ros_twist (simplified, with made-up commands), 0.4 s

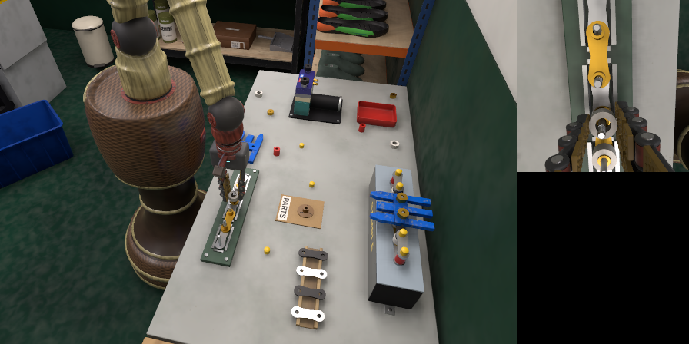R 387 -328 860, 1 0 -100, -100 6 -1, 28. Base. Camera 562 -970 1623, -11 69 -72, 99 16 0

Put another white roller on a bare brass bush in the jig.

twist: {linear: {x: 0.002, y: 0.000, z: -0.011}, angular: {x: -0.01, y: -0.01, z: 0.00}}
gripper: {position: 0.040}
cmd_vel: {linear: {x: 0.000, y: 0.000}, angular: {z: 0.000}}
